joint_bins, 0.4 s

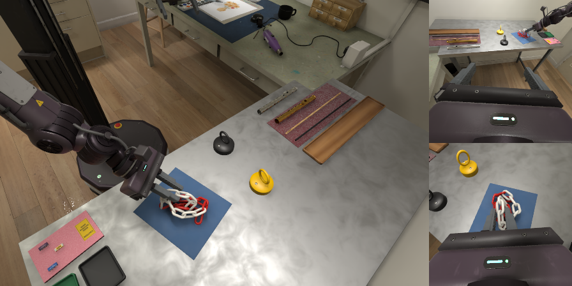R joints 35 82 -98 85 20 -11 -82, 438 -557 68, 72 -15 -68, -20 -98 0, 19. L joints 5 68 -46 123 -14 6 -138, 396 72 224, 39 -83 -40, -90 -43 1, 110. Torso joints 867. Camera 517 -811 598, 2 62 -79, 100 2 4

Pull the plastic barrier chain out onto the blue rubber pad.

123 121 125 123 136 126 128 0 128 128 128 128 128 128 128 255 128
